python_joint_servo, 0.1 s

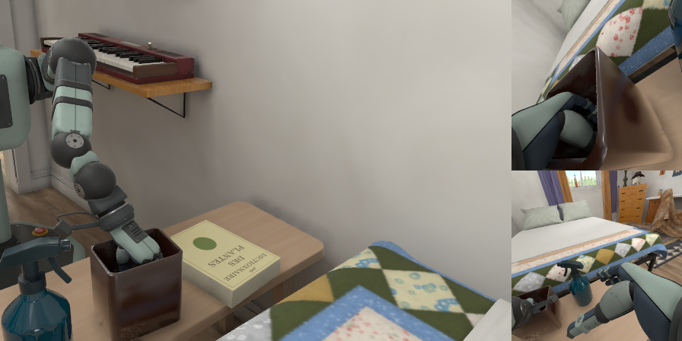R joints 153 29 56 141 65 20 87, 471 -123 735, 56 56 -60, 64 -76 -12, 81, tips 13 -10 103, 18 89 104, 3 90 105, -11 90 102. L joints 115 -15 21 66 35 -12 18, 649 59 520, 0 0 -100, -95 -31 0, 26, tips 12 -19 105, 18 -58 106, 4 -58 106, -10 -56 102. Torso joints 341. Camera 1219 -325 1042, -59 71 -39, 74 66 8
right.servo_j([2.662, 0.509, 0.972, 2.460, 1.143, 0.353, 1.526])
right.gripper.move(0.081)
right.move_thumb(0.013, -0.010, 0.103)
right.move_index(0.018, 0.089, 0.104)
right.move_middle(0.003, 0.090, 0.105)
right.move_ring(-0.011, 0.090, 0.102)
left.servo_j([2.001, -0.265, 0.369, 1.147, 0.615, -0.217, 0.315])
left.gripper.move(0.026)
left.move_thumb(0.012, -0.019, 0.105)
left.move_index(0.018, -0.058, 0.106)
left.move_middle(0.004, -0.058, 0.106)
left.move_ring(-0.010, -0.056, 0.102)
torso.move(0.341)

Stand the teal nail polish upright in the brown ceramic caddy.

left.gripper.move(0.027)
left.move_thumb(0.013, -0.019, 0.105)
left.move_index(0.018, -0.059, 0.106)
left.move_middle(0.004, -0.059, 0.106)
left.move_ring(-0.010, -0.060, 0.102)
